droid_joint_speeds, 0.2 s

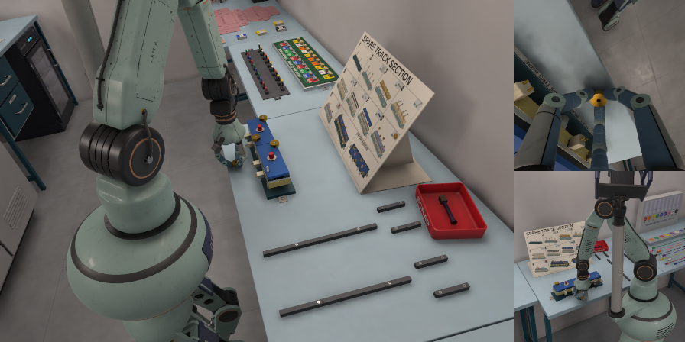R joints -49 27 137 -19 13 -53, 202 252 18, 0 0 -100, -51 86 0, 19, tips 0 -18 146, 14 8 146, -16 10 147. Torso joints 308. Base. Camera 179 -620 677, 7 77 -63, 97 -20 -13

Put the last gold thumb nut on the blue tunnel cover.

[0.00, -0.15, 0.01, 0.17, 0.14, -0.20, 0.97, 0.000, 0.000, 0.000, 0.000, 0.000, 0.000, 0.000, 0.000, 0.000, 0.000, 0.000, 0.000, 0.00]
